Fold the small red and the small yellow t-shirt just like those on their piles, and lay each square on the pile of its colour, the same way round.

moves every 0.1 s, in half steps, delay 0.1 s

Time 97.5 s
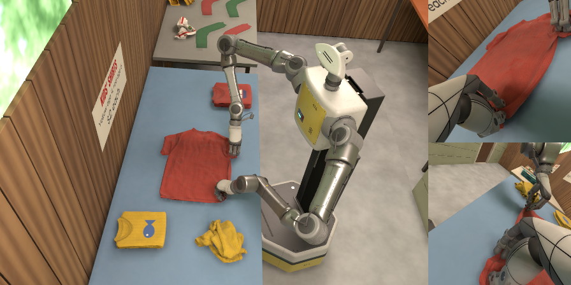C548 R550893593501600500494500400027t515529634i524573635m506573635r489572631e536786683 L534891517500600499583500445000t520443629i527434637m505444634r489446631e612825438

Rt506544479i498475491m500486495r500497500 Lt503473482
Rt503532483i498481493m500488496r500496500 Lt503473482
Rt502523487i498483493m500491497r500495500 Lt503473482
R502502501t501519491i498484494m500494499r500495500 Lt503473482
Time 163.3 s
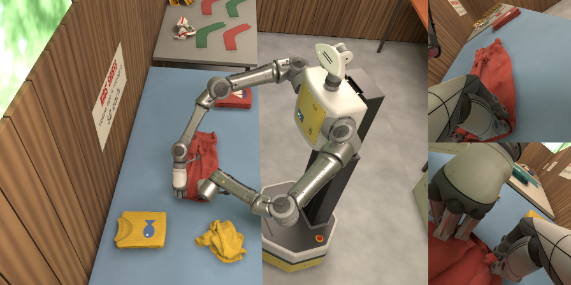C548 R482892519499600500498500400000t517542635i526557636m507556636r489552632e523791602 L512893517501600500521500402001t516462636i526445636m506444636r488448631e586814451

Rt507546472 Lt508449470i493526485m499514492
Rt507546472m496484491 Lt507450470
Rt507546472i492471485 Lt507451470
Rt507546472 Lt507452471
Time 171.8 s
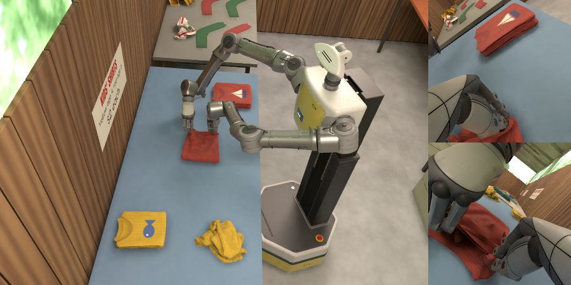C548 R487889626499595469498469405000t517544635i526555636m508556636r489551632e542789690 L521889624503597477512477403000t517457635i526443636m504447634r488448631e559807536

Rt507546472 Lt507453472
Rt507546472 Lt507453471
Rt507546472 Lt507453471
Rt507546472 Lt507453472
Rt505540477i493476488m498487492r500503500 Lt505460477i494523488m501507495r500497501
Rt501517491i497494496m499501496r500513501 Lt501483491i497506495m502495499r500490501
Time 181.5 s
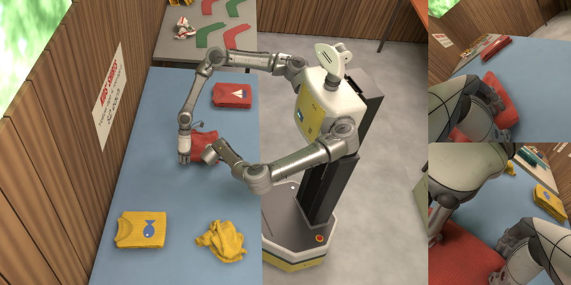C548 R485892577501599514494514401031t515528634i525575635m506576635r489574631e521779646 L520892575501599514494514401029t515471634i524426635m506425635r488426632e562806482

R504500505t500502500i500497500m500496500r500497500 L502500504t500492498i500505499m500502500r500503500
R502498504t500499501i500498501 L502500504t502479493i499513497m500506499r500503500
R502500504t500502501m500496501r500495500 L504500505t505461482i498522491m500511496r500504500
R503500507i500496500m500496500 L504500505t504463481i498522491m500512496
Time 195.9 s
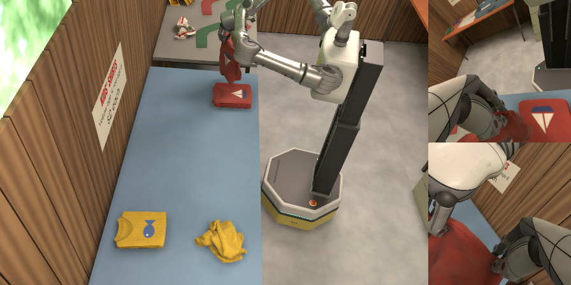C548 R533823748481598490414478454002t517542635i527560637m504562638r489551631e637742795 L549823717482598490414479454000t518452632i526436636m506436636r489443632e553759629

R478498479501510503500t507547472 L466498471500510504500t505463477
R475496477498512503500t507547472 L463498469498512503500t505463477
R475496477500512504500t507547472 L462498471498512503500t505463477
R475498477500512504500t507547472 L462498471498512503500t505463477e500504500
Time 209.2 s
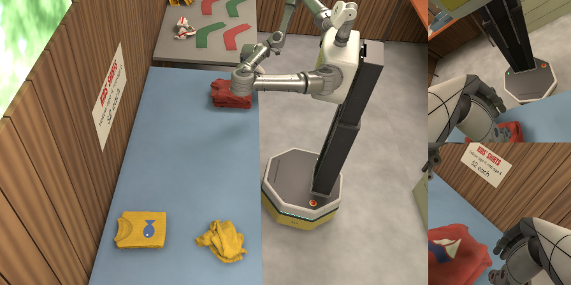C548 R566851731465593492409464479026t515529634i525572635m507572635r489572631e644767805 L573848675472596494407472478026t515471634i525428636m507428635r489428632e548775592

R452464517504490486500e480442483 L457462478502494489500
R450466515503490488500e477448480 L454466475501494491500
R450470515505490489500 L454468475501496491500
R454472513506492490500 L458472480503498492500
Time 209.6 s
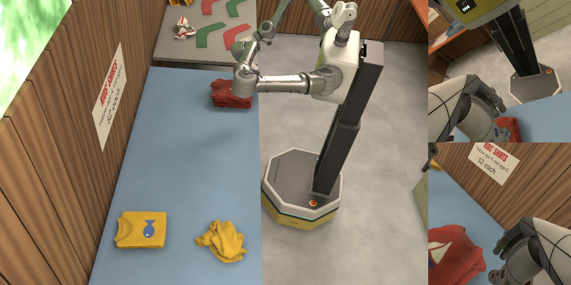C548 R554843736477597492408475469026t515529634i525572635m507572635r489572631e640752800 L562839670482598495406482472026t515471634i525428636m507428635r489428632e550770582

R460478510504494490500 L464476482
R471482508502494494500 L474482486499498497500
R480486506502496497500 L480486490
R489492502 L490492494500500500500
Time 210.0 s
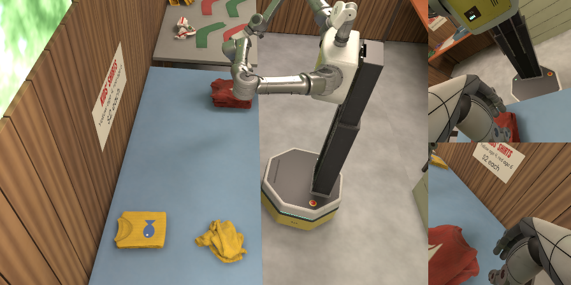C548 R547840738483598493408482464026t515529634i525572635m507572635r489572631e636747797 L555835666486599496405486471026t515471634i525428636m507428635r489428632e551770580

R497496501
hold
hold
hold
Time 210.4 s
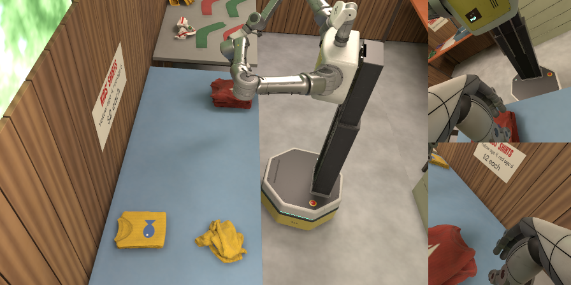C548 R545839739484598493409482463026t515529634i525572635m507572635r489572631e635745796 L554834666486599496405486471026t515471634i525428636m507428635r489428632e551770580

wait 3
L503500499
hold
hold
L501498498
Rt500501500i500502500
Rt502515499i501517502m500511503r500503501
Rt508542491i503551493m500536505r499518503
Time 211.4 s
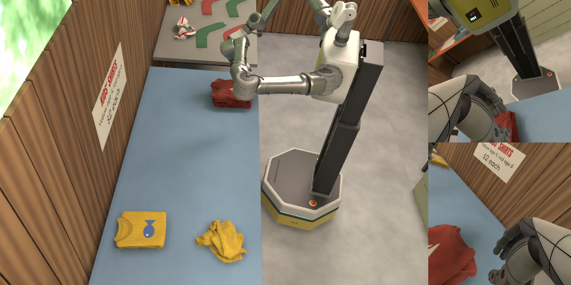C548 R545839739484598493409482464026t515532635i525576636m507574636r489573632e635745796 L554834666486599496405486471026t515471634i525428636m507428635r489428632e551770580

Rt513563475i503566481m499570492r497551497
Rt512559469i502558473m498579473r494566485
Rt508536476i501535475r494559476
Ri501516486
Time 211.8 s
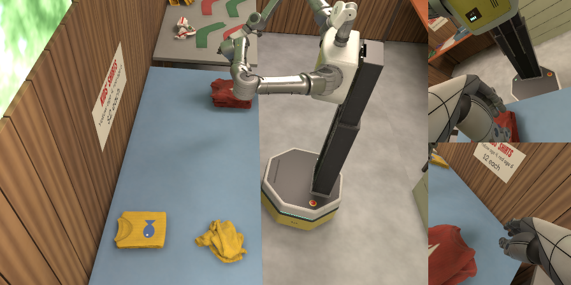C548 R545839739484598493409482464037t528594611i528643616m506651624r484631626e635745796 L554834666486599496405486471026t515471634i525428636m507428635r489428632e551770580

Rt501504497i501508492m499508492r498514488
Rt501504496r499507492
R503500495m500502498r499505494 L502498497
R503506488499502502500 L501498491501498498500
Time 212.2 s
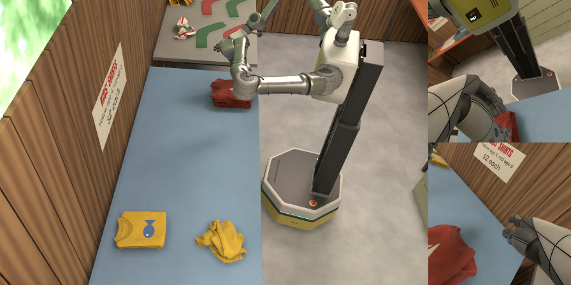C548 R545839739484598493409482464040t530604602i529655605m504666610r481655607e635746796 L554834666486599496405486471026t515471634i525428636m507428635r489428632e551770580

R504514479500506504500 L500496486501494498500
R506524468500508504500 L500496481501492498500
R510530459498512506500 L499496476501492498500
R510536452497514508500e460544491 L496494469501490498500
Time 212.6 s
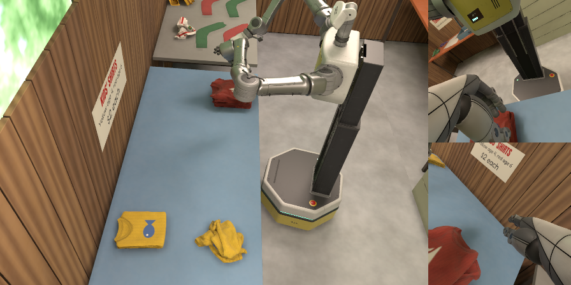C548 R546844733480598493407479470039t530605601i529655604m505666610r481656605e631751796 L553834662488599496407487466026t515471634i525428636m507428635r489428632e552770575

R510542447498514511500e452550486 L495492463501486498500
R509544444499516509500 L491492461500484496500
R509544444499516509500 L490494460500484496500
R511546445499514509500 L487494456502480497500e519496455
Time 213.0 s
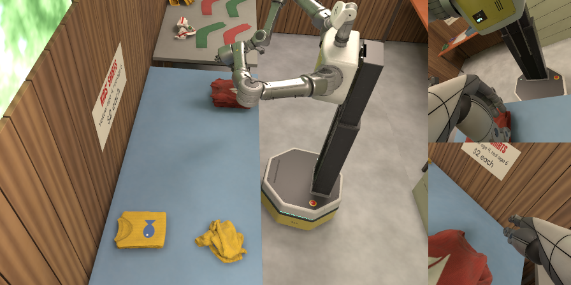C548 R547854721473596495406472482039t530605601i529655604m505666610r481656605e620762792 L551832654491599496411490456026t515471634i525428636m507428635r489428632e555769566

R511548450499514509500 L485494453502478497500e522490455
R510546454499514509500 L483496449502474497500
R509544460499512509500 L481498448502472497500
R509542468500510507500e464560470 L480498447502472497500
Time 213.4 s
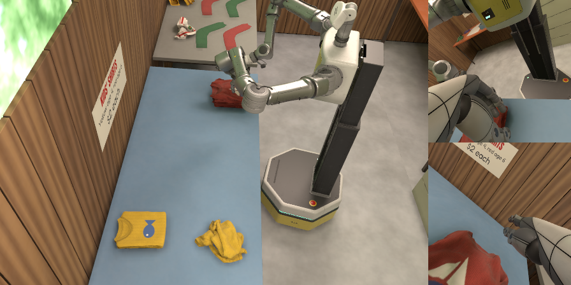C548 R549863712467594497406467491039t530605601i529655604m505666610r481656605e612773787 L548832645494600496419493441026t515471634i525428636m507428635r489428632e560767557

R507538474498510506500e471550472 L476498449502470497500
R506534480500508504500 L474498452501470498500e528496461
R505530482501508506500 L472498454501472498500e528490463
R505526484501506506500 L470498457503472499500
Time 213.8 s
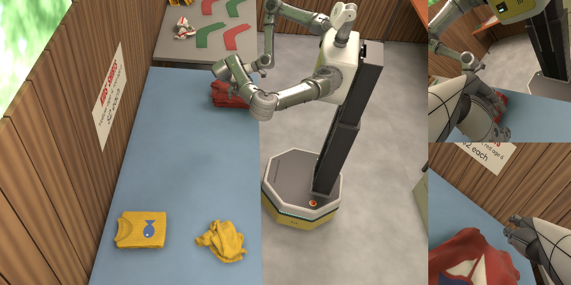C548 R549872706462593499407462498039t530605601i529655604m505666610r481656605e604787780 L541832632497600497436496423026t515471634i525428636m507428635r489428632e569766544

R506526487501506503500 L471500460503470499500
R505522489499506502500 L469496459503470499500
R504520490501504503500 L469498459503472499500
R504518493501502503500 L467498462501472498500
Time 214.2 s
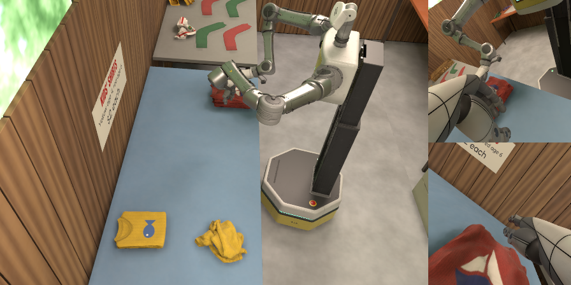C548 R550877704461592501408461502039t530605601i529655604m505666610r481656605e603793777 L535832624499600499453498412026t515471634i525428636m507428635r489428632e574765538

R503514495499502502500 L468498465501472498500
R502512497 L473498471502474501500
R503508499 L479498477502480501500
R503504502 L486498484500486500500
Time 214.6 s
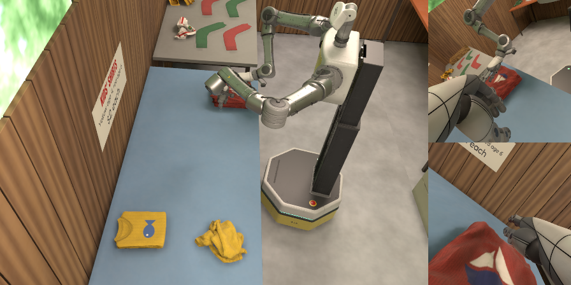C548 R550880703460592501408460503039t530605601i529655604m505666610r481656605e602798775 L528832617500600500472500404026t515471634i525428636m507428635r489428632e578765534

L492498490500490500500
R502500501 L498498496
Re494494494
hold
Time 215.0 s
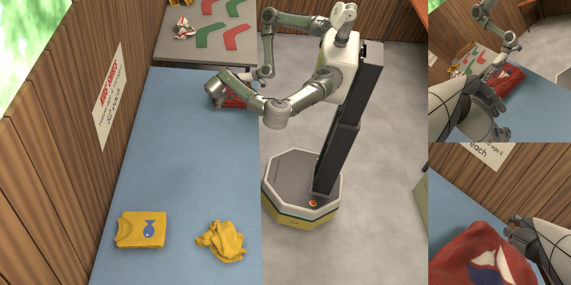C548 R550881703460592501408460503039t530605601i529655604m505666610r481656605e602798775 L526832615500600500478500403026t515471634i525428636m507428635r489428632e580765532

hold
hold
hold
R502498504 L504496505
R504498505
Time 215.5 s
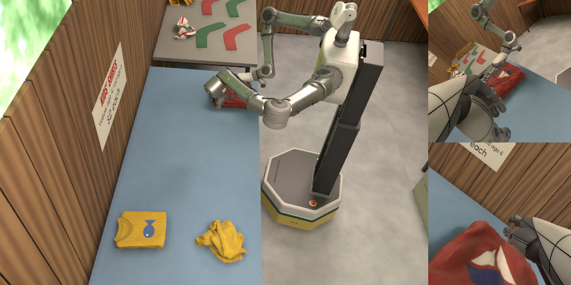C548 R550881703460592501408460503039t530605601i529655604m505666610r481656605e602797775 L526832615500600500477500403026t515471634i525428636m507428635r489428632e580765532

hold
hold
hold
R502502501
R502506501
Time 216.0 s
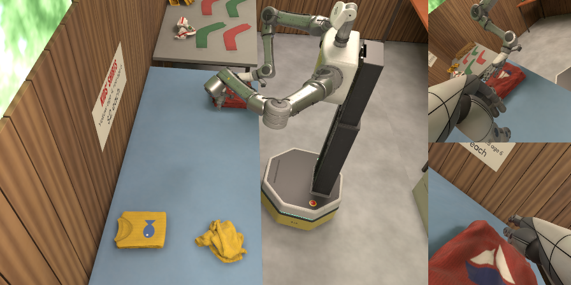C548 R550881703460592501408460503039t530605601i529655604m505666610r481656605e602797775 L526832615500600500477500403026t515471634i525428636m507428635r489428632e579765533

R502508501
R502510501
R503510499
R504510500
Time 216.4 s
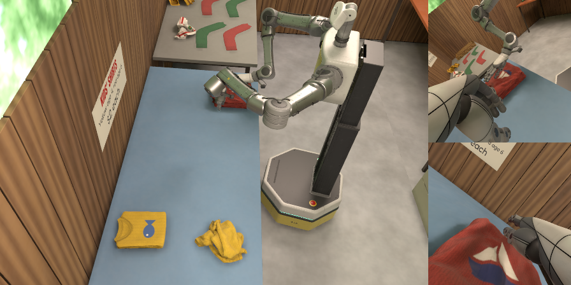C548 R550883703460592501408460503039t530605601i529655604m505666610r481656605e602799775 L526832615500600500477500403026t515471634i525428636m507428635r489428632e579765533

R503510502
R502510501
R502508501
R502508501
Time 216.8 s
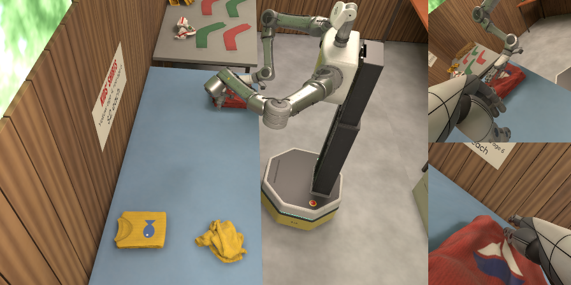C548 R550886703460592501408460503039t530605601i529655604m505666610r481656605e602802774 L526832615500600500477500403026t515471634i525428636m507428635r489428632e579765533

R502508501e495504492
R502510501
R503510502
R503508502
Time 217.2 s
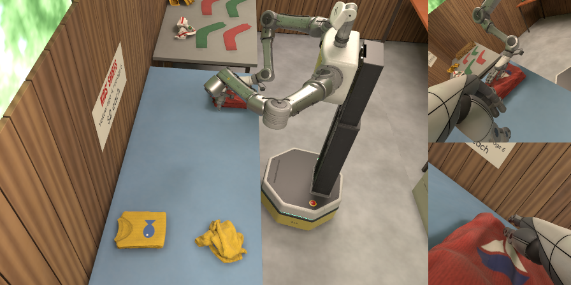C548 R550889703460592501408460503039t530605601i529655604m505666610r481656605e602803774 L526832615500600500477500403026t515471634i525428636m507428635r489428632e579765533

R502508501
R502510501
R502510501
R503510499
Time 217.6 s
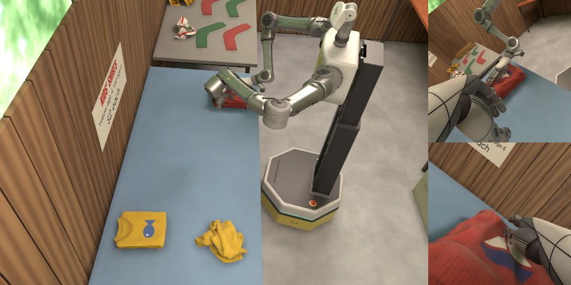C548 R550891703460592501408460503039t530605601i529655604m505666610r481656605e602804773 L526832615500600500477500403026t515471634i525428636m507428635r489428632e579765533

R504510500
R503510502
R502508501e495502492
R502508501
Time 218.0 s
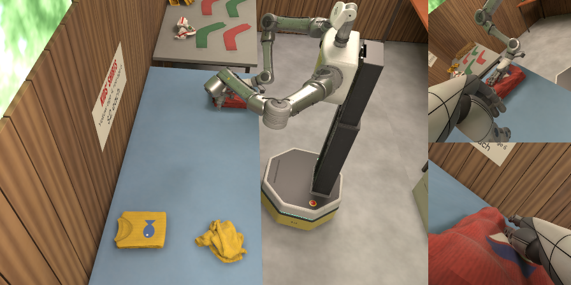C548 R550893703460592501408460503039t531605601i529655604m505666610r481656605e603807773 L526832615500600500477500403026t515471634i525428636m507428635r489428632e579765533

R502510501
R503510502
R503510502t500499501
R502510501
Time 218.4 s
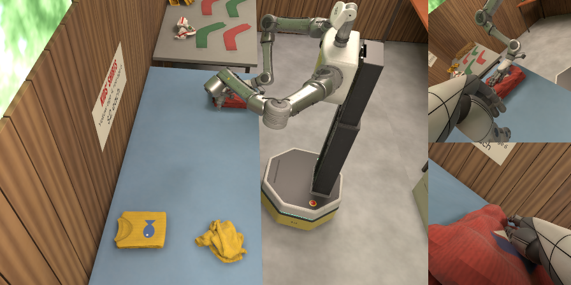C548 R550896703460592501409460503038t531606599i529655604m505666610r481656605e603808772 L526832615500600500477500403026t515471634i525428636m507428635r489428632e579765533

R502512501t499497503
R502512501t499496505
R502510501t498495507
Rt498493509
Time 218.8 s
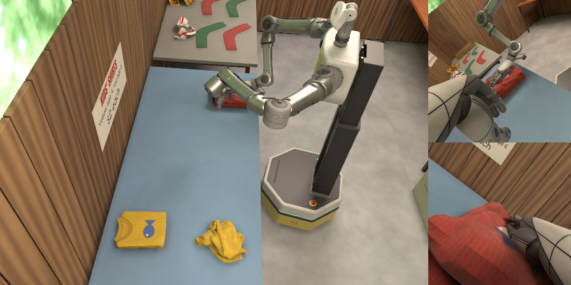C548 R550897703459591501409459503035t532609595i529655604m505666610r481656605e603810772 L526832615500600500477500403026t515471634i525428636m507428635r489428632e579765533

Rt498492510
Rt498493508
Rt498492509
Rt497489513
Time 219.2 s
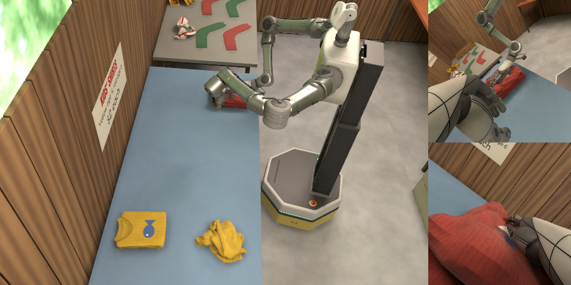C548 R550897703459591501409459503035t532609595i529655604m505666610r481656605e603810772 L526832615500600500477500403026t515471634i525428636m507428635r489428632e579765533

Rt497488514
R502502501t497487515
R502494501t497487514
R502484501t497487514e493482500
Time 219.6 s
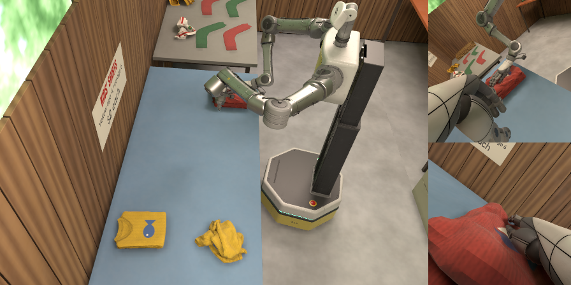C548 R550896703459591501409459503038t531606599i529655604m505666610r481656605e603809772 L526832615500600500477500403026t515471634i525428636m507428635r489428632e579765533

R503470502t497488513e492472502
R503456502e495464508
R503442502501500498500t499495505e495456511
R502432501501500498500t501502498e495450511
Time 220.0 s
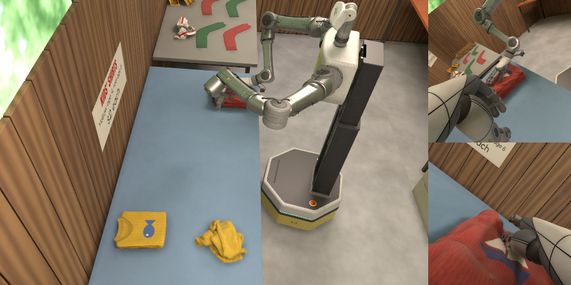C548 R550887703460592501408460503050t528594612i529655604m505666610r481656605e602802774 L526832615500600500477500403026t515471634i525428636m507428635r489428632e579765533

R499430502500500496500t502508492e497444512
R498432503t502508492e498442511
R496432510500500496500t502507492e503440514
R496434514500500493500e508438517
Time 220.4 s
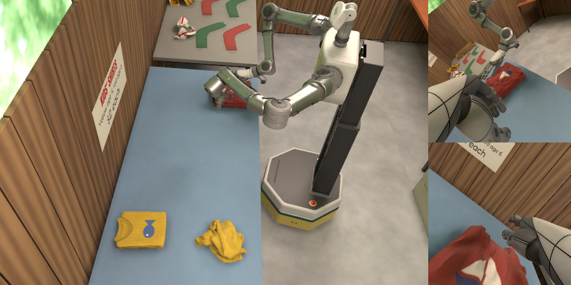C548 R550874704462593501407462503042t530601605i529655604m505666610r481656605e602792776 L526832615500600500477500403026t515471634i525428636m507428635r489428632e579765533

R493436519500500493500e513432520
R487438525501498491500e517430518
R484440528499498490500e522428521
R484440533498498489500e528428520
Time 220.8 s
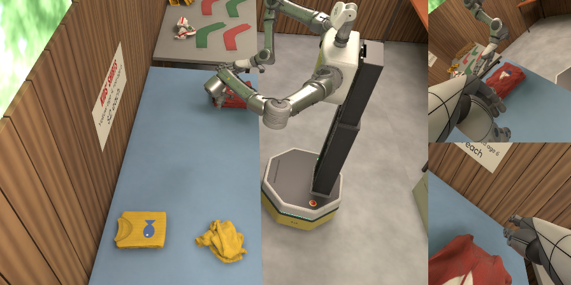C548 R547859709469595501405469502040t530604601i529655604m505666610r481656605e606774782 L526832615500600500477500403026t515471634i525428636m507428635r489428632e579765533

R482444536500498488500
R480448539501498487500
R477448540500498486500
R476450542499498487500e529434507
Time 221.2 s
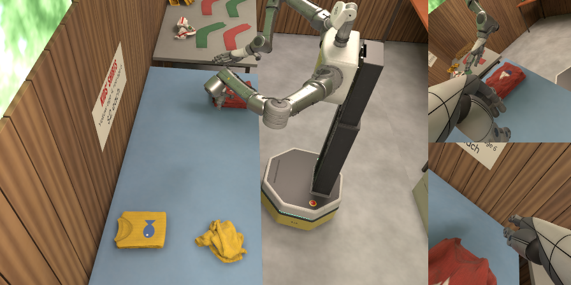C548 R543849716478598501402478501040t530604601i529655604m505666610r481656605e611762785 L526832615500600500477500403026t515471634i525428636m507428635r489428632e579765533

R476452544500498486500
R477456547501498484500
R474458548501498487500
R475460546501498487500
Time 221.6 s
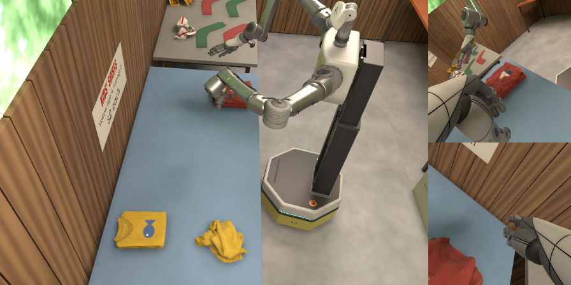C548 R537838727491600500400491498040t530604601i529655604m505666610r481656605e618745785 L526832615500600500477500403026t515471634i525428636m507428635r489428632e579765533

R479464541501498487500e509460487
R483472534499498490500e505478492
R487480525500498493500e502488494
R494486517e497494493
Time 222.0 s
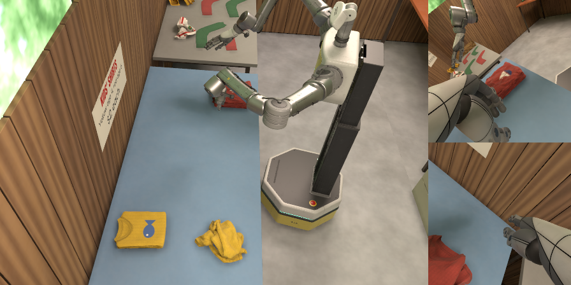C548 R533832734499600500400499497040t530604601i529655604m505666610r481656605e621738783 L526832615500600500477500403026t515471634i525428636m507428635r489428632e579765533

R497492508501500498500e496496495
hold
hold
R504500500
Rt498494507i499496505m500499502
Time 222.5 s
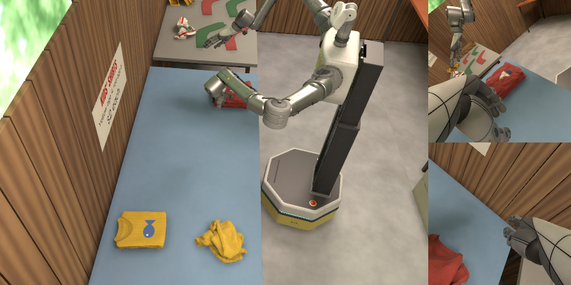C548 R532831735500600500400500497040t530604601i529655604m505666610r481656605e621738783 L526832615500600500477500403026t515471634i525428636m507428635r489428632e579765533

Rt492468526i498485515m500489510r501496505
Rt485431536i497472524m501474519r504485513
Rt482406527i497464524m502457522r506468522
Rt486419510m501460515r506467519
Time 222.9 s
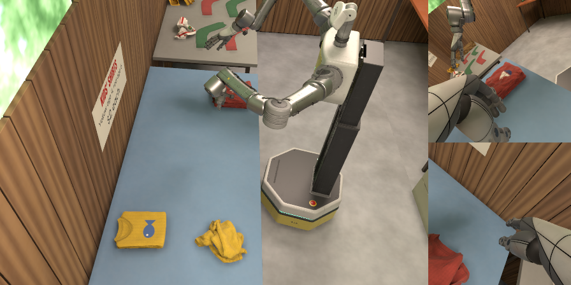C548 R532832735500600500400500497064t520561632i527636623m505648625r483647614e621738783 L526832615500600500477500403026t515471634i525428636m507428635r489428632e579765533

Ri499483507r504479511
Rt496474495m500488501r502486505
hold
Rt500497499i500503499m500497500r500493502
